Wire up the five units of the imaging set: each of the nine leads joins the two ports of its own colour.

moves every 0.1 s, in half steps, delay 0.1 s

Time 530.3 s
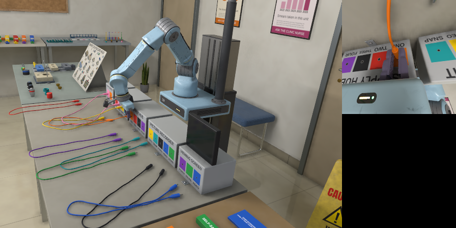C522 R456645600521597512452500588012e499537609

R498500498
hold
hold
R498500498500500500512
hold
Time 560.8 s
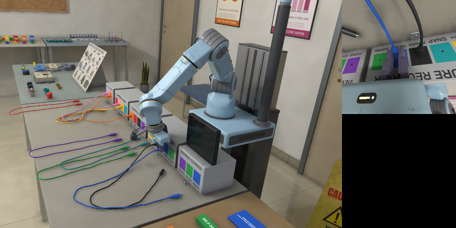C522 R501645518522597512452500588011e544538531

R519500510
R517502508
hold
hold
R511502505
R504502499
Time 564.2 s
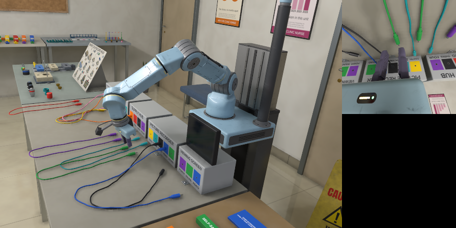C522 R465642521521597515441500581024e520550536

R507516505
R511530509e500504498
R513540510e498508496
R511544511e497514494
R511542507e497516494
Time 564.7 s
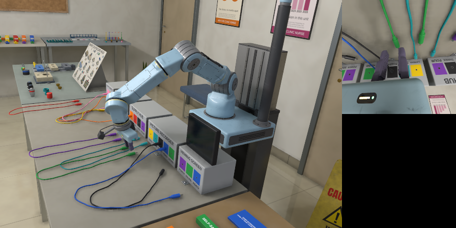C522 R468650523521597515441500581024e520553535

R506532503
R502522502
R500512502
R500504500
hold
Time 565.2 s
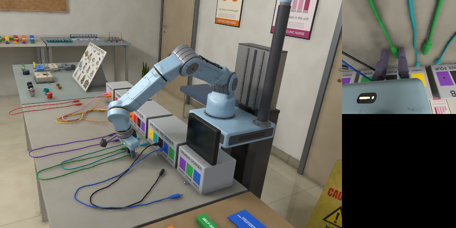C522 R469657524521597515441500581024e519555534

R500500500500500502476
hold
R500500500500500500500
hold
hold
hold
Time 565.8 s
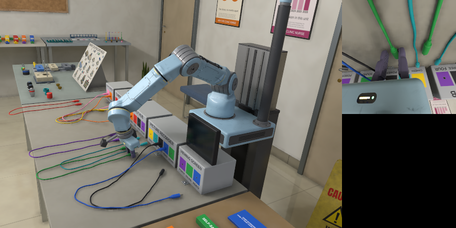C522 R469657524521597515441500581022e519555534

hold
hold
hold
hold
hold
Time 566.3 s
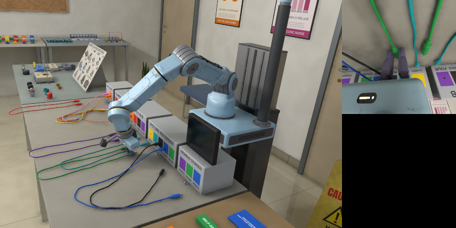C522 R469657524521597515441500581011e519555534

hold
R500490500
R500476500
R500454500
R504440498
R514438486
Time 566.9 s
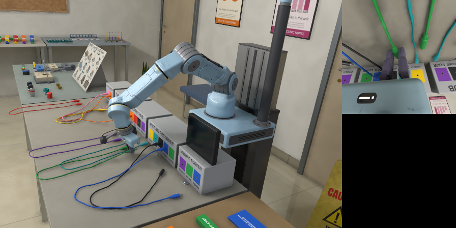C522 R469649523521597515441500581011e522549536

R529450472500502500500
R546472450500506500500
R562492434500506500500
R569504425502506500500
R573506422500506498500
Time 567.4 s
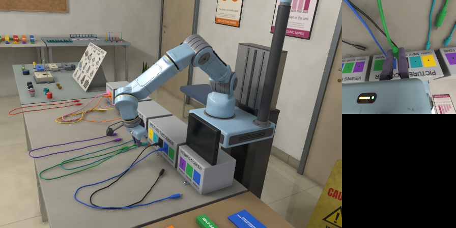C522 R481641511521597514444500583011e533546531

R573506422500506498500
R571504422500506500500
R573504422500506500500
R575504420498506500500
R569506427498506500500e551526471
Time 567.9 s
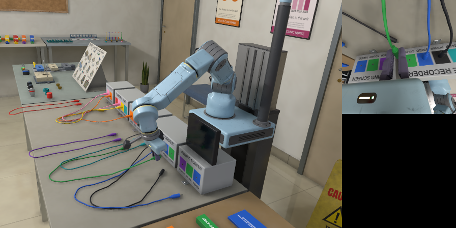C522 R501642489522597514449500586011e547550523

R568506431e557534469
R560510448500502500500e555534473
R549512470e544522482
R535512488e531510490
R520510499e521506493
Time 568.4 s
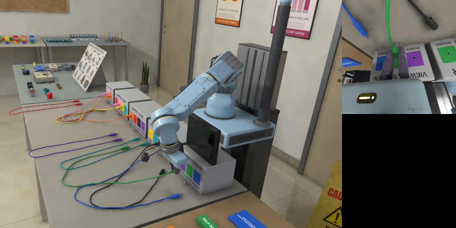C522 R517644475522597512451500587011e560557517

R509506505
hold
hold
hold
hold
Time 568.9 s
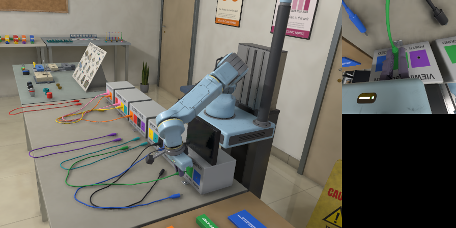C522 R519645476522597512451500587011e561557517

R502500502
R504500503
R509500505
R511500507
R511500507
R513500506
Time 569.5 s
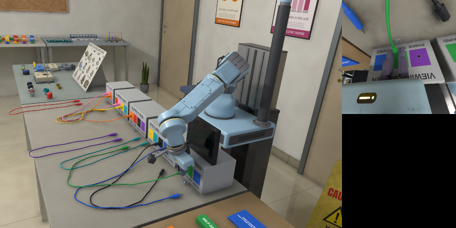C522 R521645477522597512451500587011e563555517

R515502508
R520500512
R520500512
R519500510
R515500508
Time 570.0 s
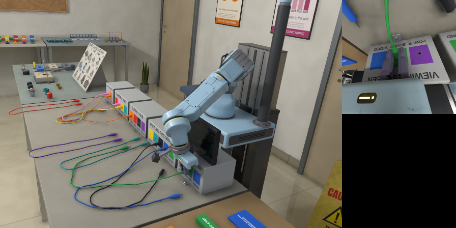C522 R524646478521597511452500588011e567553518

hold
hold
R509500505
R502500502
R500500500
R498500498
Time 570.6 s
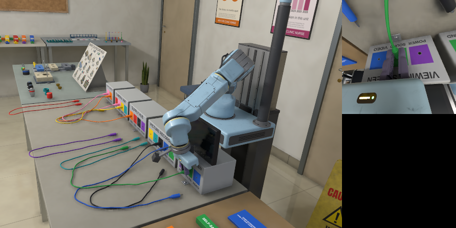C522 R524646478522597512451500587011e566554518

hold
hold
R498500498500500500513
hold
hold
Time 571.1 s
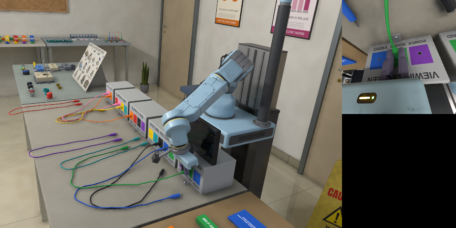C522 R523646478523597513451500587018e565554517

hold
hold
hold
R496490499
R488480502
R470474516
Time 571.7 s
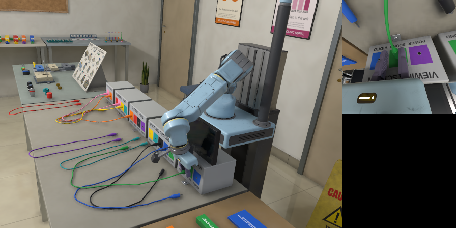C522 R523644478523597513451500587025e565553518

R452476532500498500500
R434486551500496500500
R423496562500494500500
R416502571
R416502571500496500500
